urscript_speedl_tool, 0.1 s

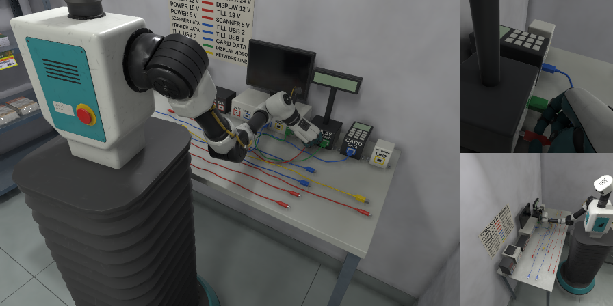R 330 674 1006, 25 91 34, 81 0 -59, 0, tips 17 35 106, 19 56 107, 7 45 63, -10 43 56, -22 42 51. Base. Camera 695, 2 59 81, 100 -3 0

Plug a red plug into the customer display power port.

speedl(in_tool([0.007, -0.001, 0.003, -0.05, -0.01, 0.12]), a=5)
rq_move(255)
set_thumb([0.000, 0.000, 0.000])
set_index([0.000, 0.000, 0.000])
set_middle([0.000, 0.000, 0.000])
set_ring([0.000, 0.000, 0.000])
set_little([0.000, 0.000, 0.000])
set_base([0.000, 0.000, 0.00])
